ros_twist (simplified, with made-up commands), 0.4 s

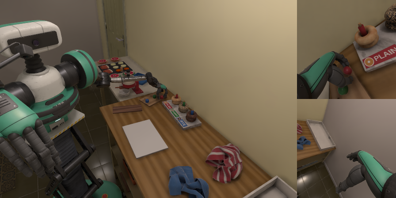R 447 -262 537, 0 0 -100, 100 0 0, 96, tips 15 -12 123, 21 106 124, 4 106 125, -13 107 122, -28 104 102. L 213 763 30, -1 2 -100, -48 -88 -2, 38, tips 15 -20 124, 23 -72 125, 7 -73 125, -10 -40 66, -21 -39 60. Base. Camera 785 -367 841, -44 71 -55, 85 53 0

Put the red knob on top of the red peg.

right_twist: {linear: {x: 0.000, y: 0.000, z: 0.000}, angular: {x: 0.00, y: 0.00, z: 0.00}}
right_gripper: {position: 0.096}
right_thumb: {thumb_x: 0.000, thumb_y: 0.000, thumb_z: 0.000}
right_index: {index_x: 0.000, index_y: 0.000, index_z: 0.000}
right_middle: {middle_x: 0.000, middle_y: 0.000, middle_z: 0.000}
right_ring: {ring_x: 0.000, ring_y: 0.000, ring_z: 0.000}
right_little: {little_x: 0.000, little_y: 0.000, little_z: 0.000}
left_twist: {linear: {x: -0.002, y: 0.005, z: 0.001}, angular: {x: 0.00, y: 0.00, z: 0.02}}
left_gripper: {position: 0.009}
left_thumb: {thumb_x: 0.000, thumb_y: -0.014, thumb_z: -0.001}
left_index: {index_x: 0.000, index_y: 0.015, index_z: -0.001}
left_middle: {middle_x: -0.001, middle_y: 0.013, middle_z: -0.001}
left_ring: {ring_x: 0.000, ring_y: 0.000, ring_z: 0.000}
left_little: {little_x: 0.000, little_y: 0.000, little_z: 0.000}
cmd_vel: {linear: {x: 0.000, y: 0.000}, angular: {z: 0.000}}
